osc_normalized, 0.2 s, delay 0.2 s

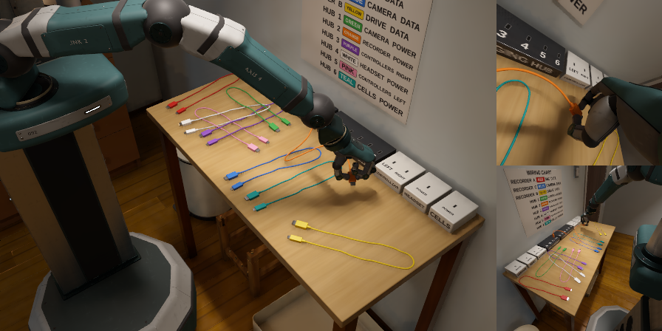R 510 565 54, 4 -12 -99, 51 85 -9, 5, tips 18 33 106, 18 60 107, 6 45 63. Base. Camera 1076 -82 897, -62 39 -68, 57 82 -5

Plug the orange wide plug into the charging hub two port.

[-0.148, -0.012, 0.001, -0.017, 0.140, -0.176, 1.00, 0.000, 0.000, 0.000, 0.000, 0.000, 0.000, 0.000, 0.000, 0.000, 0.000, 0.000, 0.000]
